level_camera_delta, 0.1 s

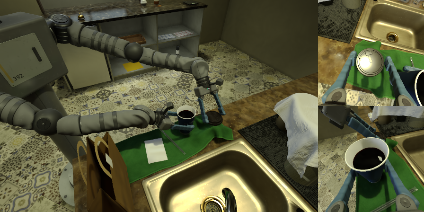R 121 611 536, 83 47 29, 33 0 -94, 72. L 257 592 549, 31 76 -57, -88 0 -48, 90. Camera 684, -1 69 73, 100 2 0

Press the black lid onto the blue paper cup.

R500500500500500500498 L490442507500519500492
